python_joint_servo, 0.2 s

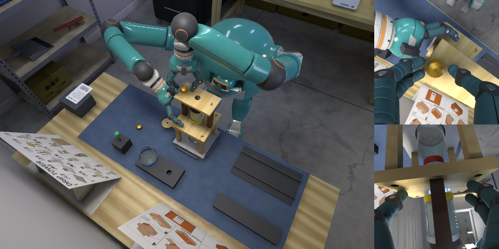R joints 124 93 -80 126 135 -43 -119, 434 -80 192, 10 77 -62, -98 18 7, 92, tips 0 -55 146, 12 54 147, -12 54 146. L joints 149 25 -59 64 -70 116 -169, 428 -94 334, 3 -3 -100, -34 94 -4, 36, tips 0 27 145, 12 -26 147, -12 -26 147. Torso joints 360. Base. Camera 913 129 943, -48 -22 -85, -37 93 -3
right.servo_j([2.160, 1.624, -1.393, 2.201, 2.349, -0.748, -2.073])
right.gripper.move(0.092)
right.move_thumb(0.000, -0.055, 0.146)
right.move_index(0.012, 0.054, 0.147)
right.move_middle(-0.012, 0.054, 0.146)
left.servo_j([2.595, 0.435, -1.024, 1.110, -1.224, 2.022, -2.947])
left.gripper.move(0.036)
left.move_thumb(0.000, 0.027, 0.145)
left.move_index(0.012, -0.026, 0.147)
left.move_middle(-0.012, -0.026, 0.147)
torso.move(0.360)
base.move(0.000, 0.000, 0.000)

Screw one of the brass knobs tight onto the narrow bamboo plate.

right.servo_j([2.155, 1.618, -1.402, 2.206, 2.336, -0.746, -2.071])
right.gripper.move(0.091)
right.move_index(0.012, 0.052, 0.147)
left.servo_j([2.652, 0.450, -1.127, 1.088, -1.146, 1.978, -2.666])
left.move_middle(-0.012, -0.027, 0.146)
